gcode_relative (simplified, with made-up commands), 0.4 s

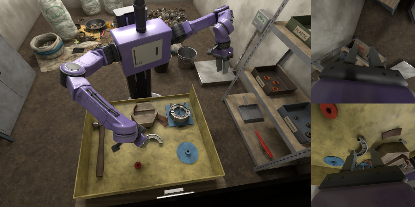R 581 -238 82, -10 31 -95, -94 -33 -1, 42. L 457 296 187, 42 5 -91, -91 6 -42, 35. Base. Camera 835 -302 756, -50 25 -83, 45 89 0

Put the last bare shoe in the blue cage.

T1 G91 G1 X-14.8 Y14.5 Z6.6 A1.4 B0.6 C-24.2 S42.4
